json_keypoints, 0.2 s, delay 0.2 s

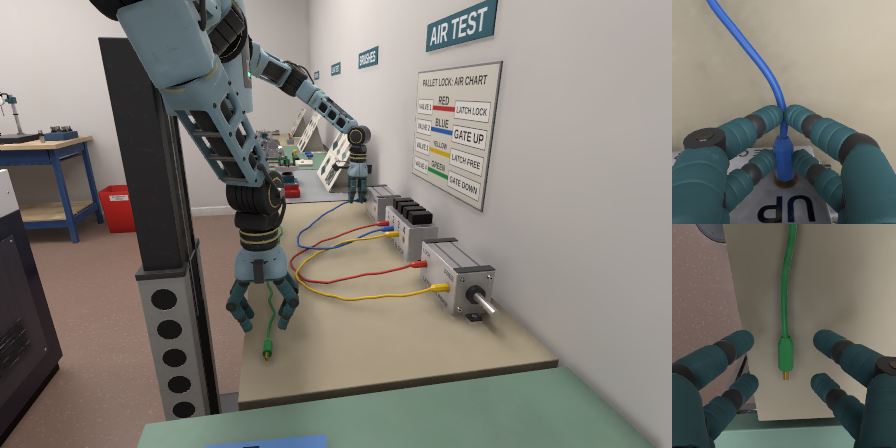R 131 -377 58, 0 0 -100, 100 -6 0, 41, tips 19 -29 131, 19 28 131, -19 29 131, -19 -28 131. L 451 325 58, -3 0 -100, 6 100 0, 0, tips 19 7 132, 19 -9 132, -19 -13 131, -19 13 131. Base. Camera 154 -936 418, 16 93 -33, 98 -18 0
{"right": {"points": [130.8, -376.6, 177.6, 100.4, -374.6, 57.6, 160.9, -378.6, 57.5], "thumb": [18.6, -28.5, 131.1], "index": [18.6, 28.3, 130.9], "middle": [-18.6, 28.6, 130.9], "ring": [-18.6, -28.0, 130.7]}, "left": {"points": [455.5, 325.0, 177.8, 452.1, 335.2, 57.9, 450.8, 315.2, 57.9], "thumb": [19.2, 7.5, 132.0], "index": [18.6, -8.6, 132.1], "middle": [-18.6, -12.6, 130.7], "ring": [-18.6, 12.8, 130.7]}, "base": [0.0, 0.0, 0.000]}

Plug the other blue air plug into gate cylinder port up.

{"right": {"points": [131.9, -376.3, 177.5, 101.5, -374.3, 57.5, 162.3, -378.3, 57.5], "thumb": [19.0, -29.2, 131.2], "index": [18.6, 28.4, 130.9], "middle": [-18.6, 28.3, 130.9], "ring": [-18.6, -28.7, 130.6]}, "left": {"points": [469.0, 324.6, 179.0, 466.3, 334.8, 59.0, 465.0, 314.8, 59.0], "thumb": [18.9, -14.6, 119.7], "index": [18.6, 22.8, 112.5], "middle": [-18.6, 15.5, 115.2], "ring": [-18.6, -15.6, 115.2]}, "base": [0.0, 0.0, -0.001]}
